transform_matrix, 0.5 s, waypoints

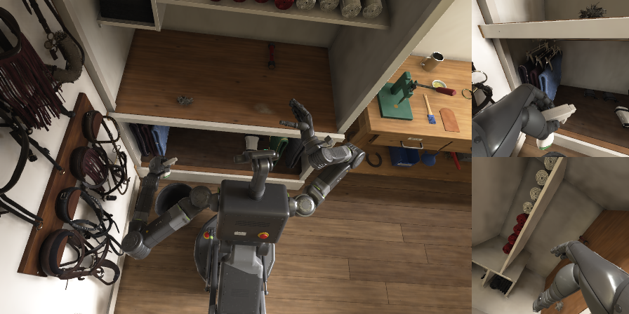R 387 -93 1241, 41 91 13, 91 -41 -1, 96, tips 15 -12 123, 21 106 124, 4 106 125, -13 107 122, -28 104 102. L 361 436 695, 42 -44 -80, -83 -55 -13, 18, tips 15 -29 124, 21 -62 125, 4 -62 125, -12 -61 121, -28 -59 109. Camera -305 176 2212, 44 -7 -90, 5 -99 10
right matrix: -0.041 0.913 0.406 0.387 -0.122 -0.408 0.905 -0.093 0.992 -0.012 0.128 1.241; gripper: 0.096; thumb: 0.015 -0.012 0.123; index: 0.021 0.106 0.124; middle: 0.004 0.106 0.125; ring: -0.013 0.107 0.122; little: -0.028 0.104 0.102
left matrix: 0.377 -0.828 0.416 0.361 -0.714 -0.546 -0.439 0.436 0.591 -0.132 -0.796 0.695; gripper: 0.018; thumb: 0.015 -0.029 0.124; index: 0.021 -0.062 0.125; middle: 0.004 -0.062 0.125; ring: -0.012 -0.061 0.121; little: -0.028 -0.059 0.109

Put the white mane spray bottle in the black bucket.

right matrix: -0.042 0.913 0.406 0.386 -0.123 -0.408 0.905 -0.093 0.992 -0.012 0.130 1.242
left matrix: 0.239 -0.942 0.236 0.310 -0.789 -0.330 -0.518 0.388 0.566 -0.063 -0.822 0.601; gripper: 0.003; thumb: 0.014 -0.059 0.113; index: 0.020 -0.045 0.119; middle: 0.004 -0.053 0.122; ring: -0.012 -0.057 0.120; little: -0.027 -0.058 0.109
